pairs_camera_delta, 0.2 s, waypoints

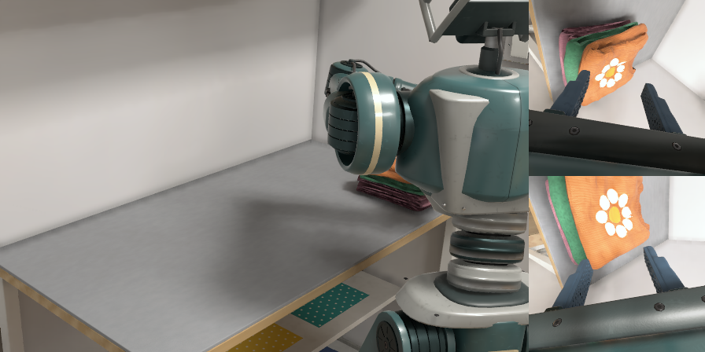R 507 -112 1858, -64 46 61, -53 -84 9, 65. L 402 -68 1749, -33 32 89, -51 -85 11, 65. Base. Camera 1545, 4 -93 -37

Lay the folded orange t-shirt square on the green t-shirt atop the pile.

R: position x=-15 y=-9 z=-7 rotation rx=-1.4 ry=-1.4 rz=-6.2 grip=+3 | L: position x=-25 y=-3 z=-15 rotation rx=-3.2 ry=-2.4 rz=-4.3 grip=+3 | base forward=+0 left=+0 turn_left=+0.0
